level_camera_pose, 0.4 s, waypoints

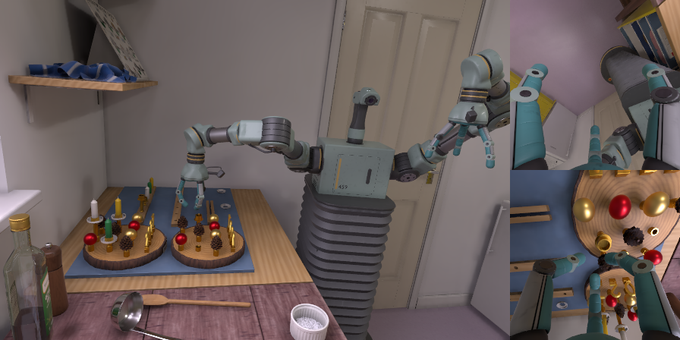R -185 425 1029, -2 100 -5, -40 -6 -91, 34, tips 0 -25 147, 22 13 147, -22 12 147. L 587 150 858, 0 100 0, -100 0 1, 142, tips 0 82 147, 71 -41 147, -71 -41 147. Base. Camera 568, 2 27 96, 100 -8 0
R454606507498600495460494409034t500500500i500500500m500500500 L647538465500600500400500501142t500500500i500500500m500500500 B500500500

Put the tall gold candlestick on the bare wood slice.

R419600529498600497460497408034 L646537465
